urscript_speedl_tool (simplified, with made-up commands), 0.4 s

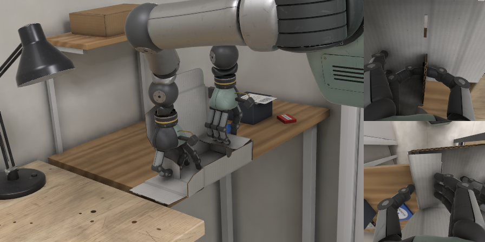R 97 542 1476, 1 100 8, -67 6 -74, 41, tips 0 -30 145, 23 28 146, 0 28 147, -23 28 146. L -61 606 1360, 3 100 4, -69 5 -72, 0, tips 0 10 127, 23 -80 144, 0 -5 130, -23 -80 144. Base. Camera 616, -2 32 95, 100 6 0

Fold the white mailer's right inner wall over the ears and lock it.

right: speedl(in_tool([0.001, -0.002, 0.027, 0.00, -0.01, 0.00]), a=5)
right: rq_move(175)
right: set_thumb([0.000, 0.000, 0.000])
right: set_index([0.000, -0.002, 0.000])
right: set_middle([0.000, 0.000, 0.000])
right: set_ring([0.000, 0.000, 0.000])
left: speedl(in_tool([0.000, -0.001, 0.000, 0.00, 0.00, 0.00]), a=5)
left: rq_move(255)
left: set_thumb([0.000, 0.000, 0.000])
left: set_index([0.000, 0.000, 0.000])
left: set_middle([0.000, 0.000, 0.000])
left: set_ring([0.000, 0.000, 0.000])
set_base([0.000, 0.000, 0.000])
